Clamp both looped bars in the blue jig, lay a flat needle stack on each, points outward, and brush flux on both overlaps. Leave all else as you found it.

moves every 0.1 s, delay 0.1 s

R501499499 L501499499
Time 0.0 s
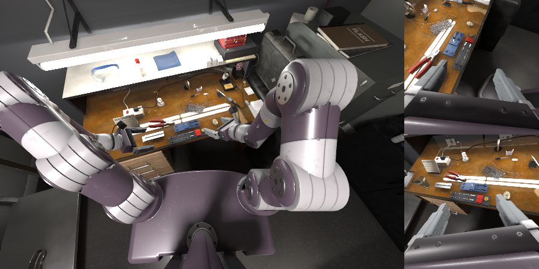C562 R513647344446561558577508564094e546545297 L437658332565564542550505414094e409554297

B503502506
B511509519
B522517537
B531525553
B535529562
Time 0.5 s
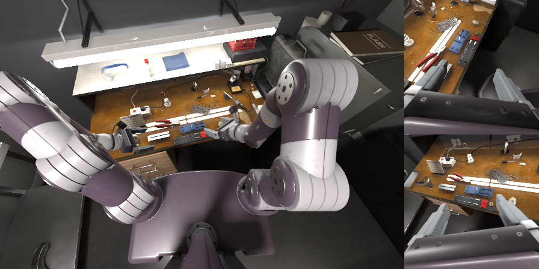C562 R513647345446561558577508564094e546544296 L436657333565564542551505414094e410554299

B535530562
B531526555
B524519543
B514511525
hold
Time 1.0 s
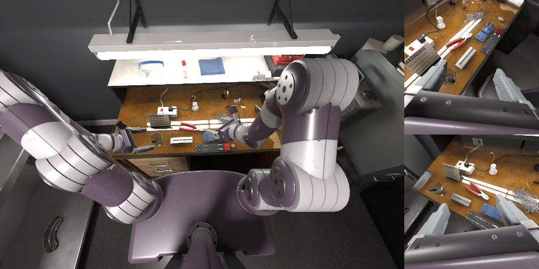C562 R514648343446562557577508564094e548544294 L438659331565563541551504414094e412554296

hold
hold
hold
hold
hold
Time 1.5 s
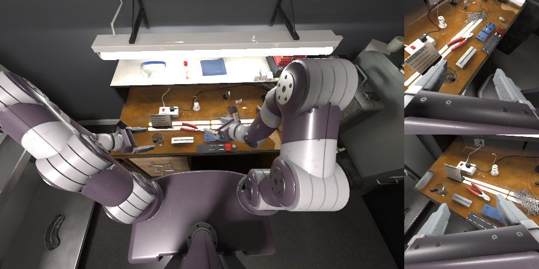C562 R513647344446561558577508564094e545544297 L437658332565564542551505414094e409554298

hold
hold
R514499501500504500500 L510507506498499501460
R527499504500509500500 L520517514496498501460
R541500507500514500500 L531526523495497502460
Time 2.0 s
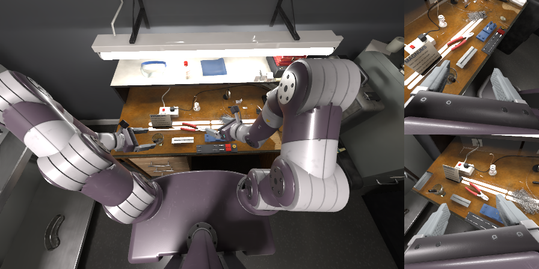C562 R517647345448561560579508561094e547544297 L440660334564565541551503414068e410555299

R549500508500517500500 L537531527494496503460
R553500507500519500500 L541535528494495504500
R553500505500519500500 L541536527495494504500
R553499502500519500500 L541536527496494505500
R553499499500519499500 L540535526497493505500
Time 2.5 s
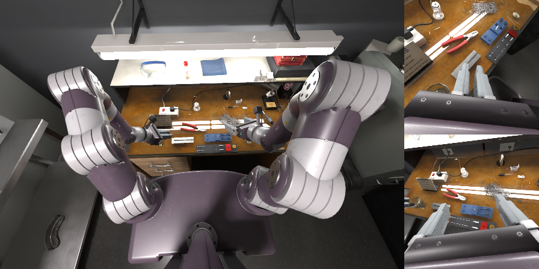C562 R542648348468561572594509534094e555544294 L459678348558572539558497418015e424566318

R553499495500520499500 L540535525499493505500
R553499492500520499500 L538535522500492505500
R552499489500519500500 L529529517500493504500
R551499486500519500500 L519520510
R550499484500519499500 L509511504500498501500
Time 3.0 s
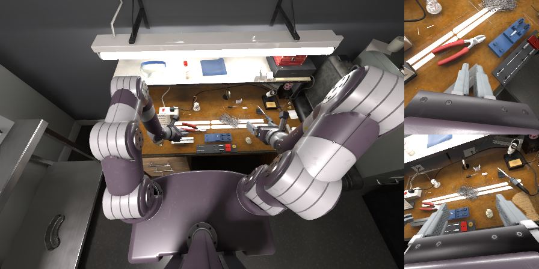C562 R569648345493561579600509502094e563544289 L477695359548577543567500426015e447581330

R547499483500518499500
R539499486500515499500
R528499490500511499500
R515499494500506499500
hold
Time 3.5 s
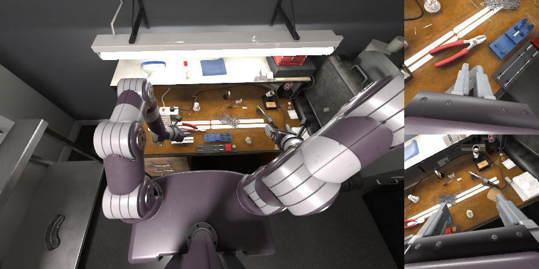C562 R589648338513561578597508477094e569545284 L479697360547577543568500426015e450583331

R501499499500501500500
hold
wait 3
R499498498
L499498499
hold
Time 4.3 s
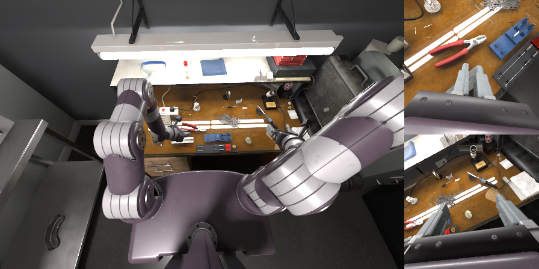C562 R590648338514561578597508475094e569545283 L479697360547577543568500426015e450584331

hold
hold
L505501497500503499500
L511502495500508499500
L517503492500512499500
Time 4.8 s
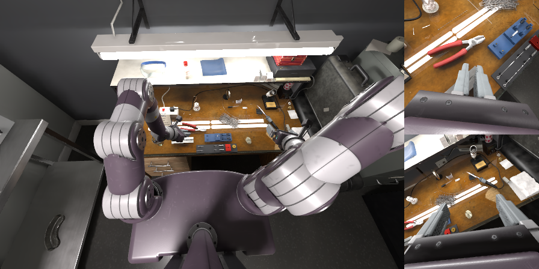C562 R590647338514561578597508475094e569544283 L480697360549577542565499424015e450584331

L521503491501515498500
L523504489500517498500
L522505488500517499500
L521504488500517499500
L520504487500517499500
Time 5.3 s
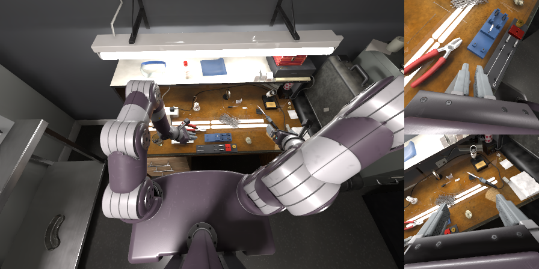C562 R590647338515561578597508475094e569544283 L491700355560576527542499409015e454587333

L519504486501517500500
L518504485501517501500
L517504485501516501500
L515504487500515501500
L510507490500511501500
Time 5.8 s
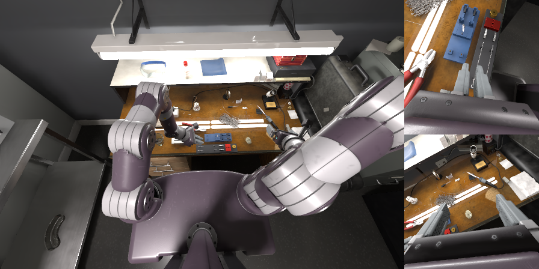C562 R590647338515561578597508475094e569544283 L501702348564576508513500401015e460590334

L505509493500507500500
hold
L500501498
hold
hold
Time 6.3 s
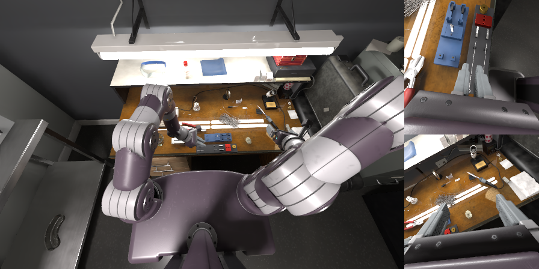C562 R590647338514561578597508475094e569544283 L504705346564576503504500400015e463593334

L500505499
L501511498
L501512497
L500510498
L499506499501500501500
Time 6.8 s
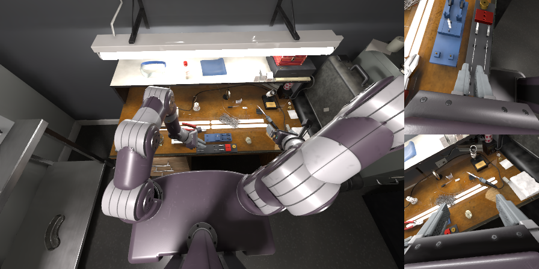C562 R590647338514561578597508475094e569544283 L504709345564576502504500400015e463596335

hold
hold
hold
L499499499500500500485
hold
hold
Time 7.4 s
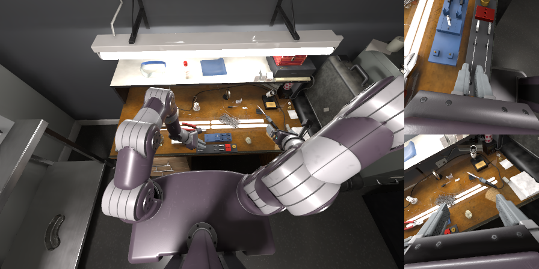C562 R590647338514561578597508475094e569544283 L504710345564577503504500400011e464598335

hold
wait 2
L500487499
L501476502
L510475514
L521482527
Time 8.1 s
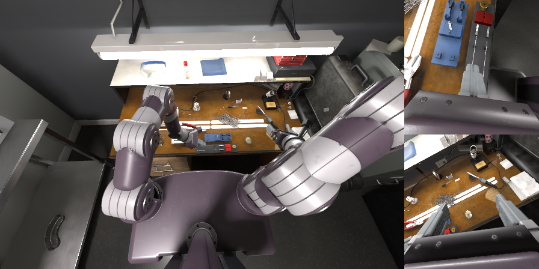C562 R590647338514561578597508475094e569544283 L504706345564577503504501400000e464593334

L528490536
L528497537
R499499499 L522500530500499499500
L515500520
L507499510
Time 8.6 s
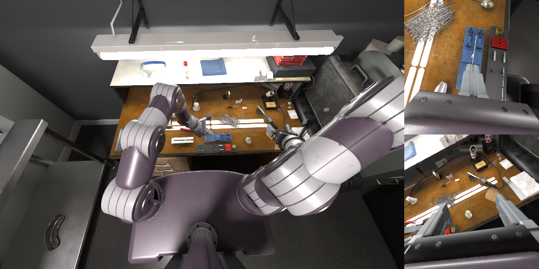C562 R589648338514561578597508475094e569544283 L517701361564577503504500400000e471593335

hold
hold
hold
L501504499
L503509499500501500500
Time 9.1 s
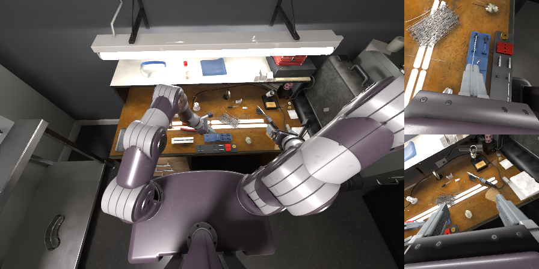C562 R590647338514561578597508475094e569544283 L519701364564576503505500400000e472594335

L502511499
L501509499
L499505499
L499501499
hold
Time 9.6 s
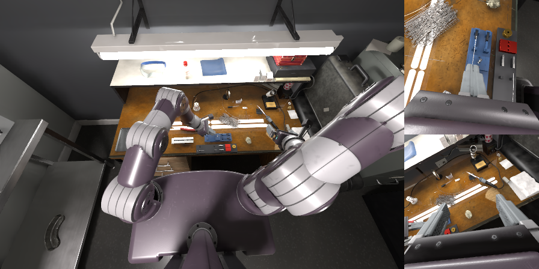C562 R589647338514561578597508475094e569544283 L520706364564577502504500400000e473599335

hold
L499503499501500500500
L499506499
L499505499
L499503499
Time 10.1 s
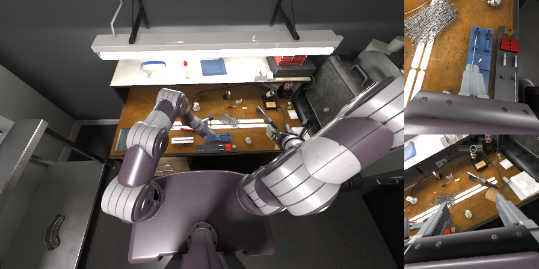C562 R589647338514561578597508475094e569544283 L520707364564576503504501400000e473600336

hold
hold
hold
hold
L499499499500500500510
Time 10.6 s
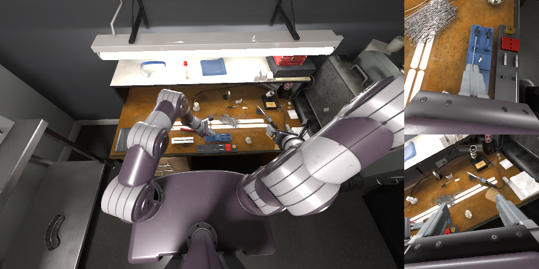C562 R589647338514561578597508475094e569544283 L520708364564576503504500400000e473601336

hold
hold
hold
L499493499
L499487498
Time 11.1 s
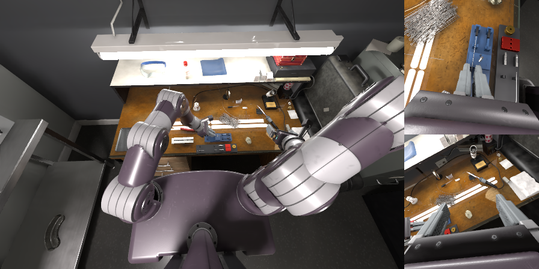C562 R590647338514561578597508475094e569544283 L520708364564577503504500400010e473601336

L496481493
L491480485500500500506
L481486469
L472494455
Re499500500 L468498448e484488497
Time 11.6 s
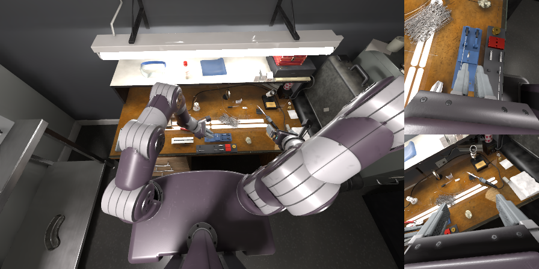C562 R589647338514561578597508475094e569544283 L514700355564577503504501400016e471591334

L471501452
L480509467
L490516483
L497513493
hold
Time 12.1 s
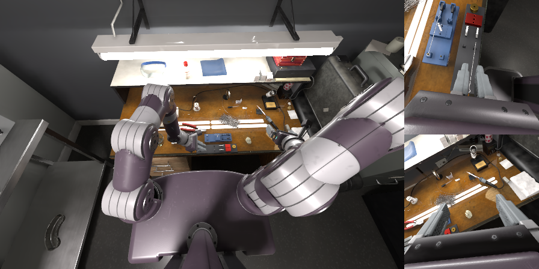C562 R590648338514561578597508475094e569545283 L504705339564577503504501400016e464591333

L499500498
hold
L499500499500500500497
L500505498
L500510497500500499500
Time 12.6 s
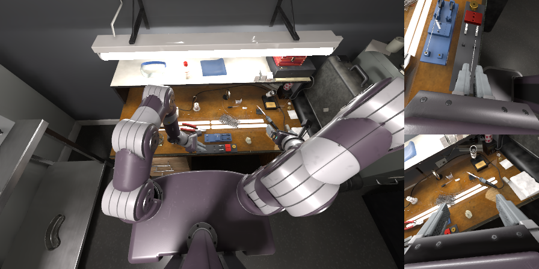C562 R590648338514561578597508475094e569545283 L504706338564577503504500400013e464593333

L500511498
L500510499
hold
hold
L499499499
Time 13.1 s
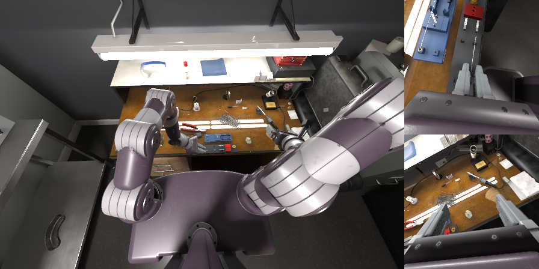C562 R590648338514561578597508475094e569545283 L504711338565576503504500400013e464598334

L499500499500500500487
hold
hold
hold
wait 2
L500488499
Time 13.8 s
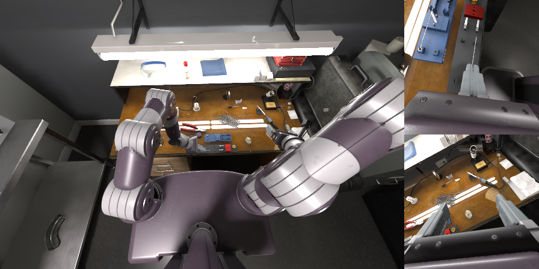C562 R590648338514561578597508475094e569545283 L504711338564576503504500400000e464598334

L501477501
L509474511
L518478522
L526487531
L529496535500500501500
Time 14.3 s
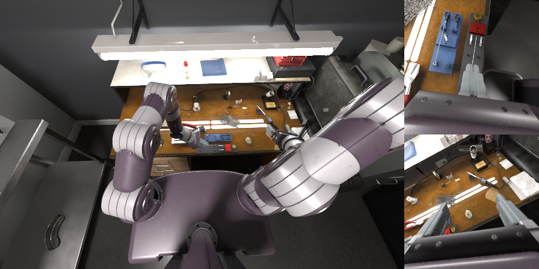C562 R590648338515561578597508475094e569545283 L509701344564576503504500400000e467589333

L526503532
L520507525
L511512514
L503515504
L499510499
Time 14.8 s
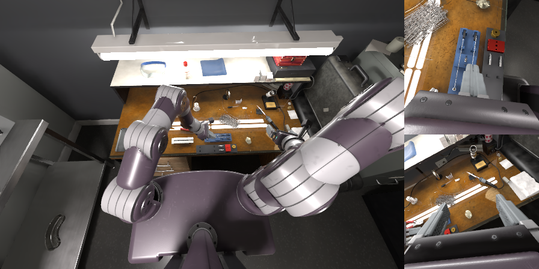C562 R589648338514561578597508475094e569545283 L520704357564577502504500400000e474594334

hold
hold
L499503500
L499507500501500500500
L499507500
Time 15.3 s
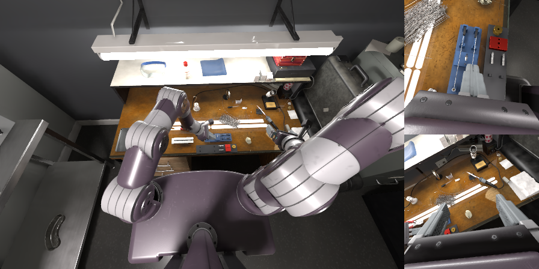C562 R589648338514561578597508475094e569545283 L520707357564577503504500400000e474597334

hold
L499500500
hold
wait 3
L499499499500500500510
hold
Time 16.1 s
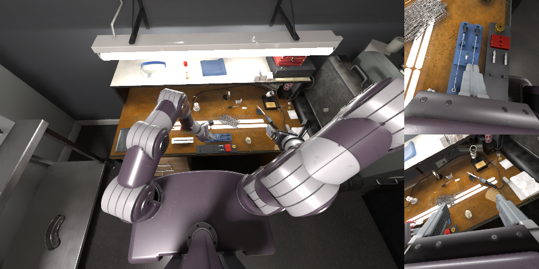C562 R589648338514561578597508475094e569545283 L520709357564577503504501400000e474599334

hold
hold
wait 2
L499494499
L500487499
L504481497
